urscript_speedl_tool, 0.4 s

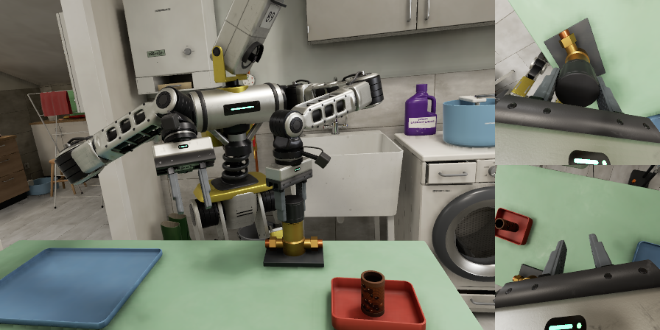R -120 222 579, 17 84 -52, -95 0 -30, 40. L 76 323 745, -1 100 1, -75 0 -67, 59. Base. Camera 443, -2 26 97, 100 9 0

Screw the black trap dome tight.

speedl(in_tool([0.000, 0.000, 0.000, 0.00, 0.00, 0.00]), a=5) # right
rq_move(163) # right
speedl(in_tool([0.000, 0.000, 0.000, 0.00, 0.01, 2.05]), a=5) # left
rq_move(142) # left
set_base([0.000, 0.000, 0.000])
